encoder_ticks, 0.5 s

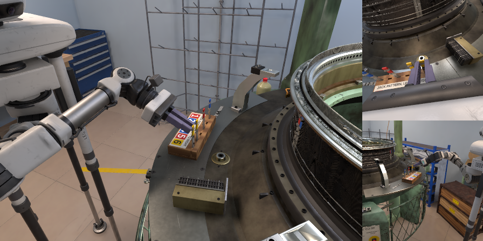R joints 33 103 -67 134 -125 87 -100, 668 261 1209, 81 33 -49, 38 -92 1, 12. Torso joints 684. Base. Camera 1046 -135 1575, -60 59 -53, 72 70 -4
2428,3216,1291,3574,629,3040,907,12,684,0,0,2048

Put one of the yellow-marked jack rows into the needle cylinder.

2421,3233,1338,3540,672,3052,875,0,683,0,0,2048
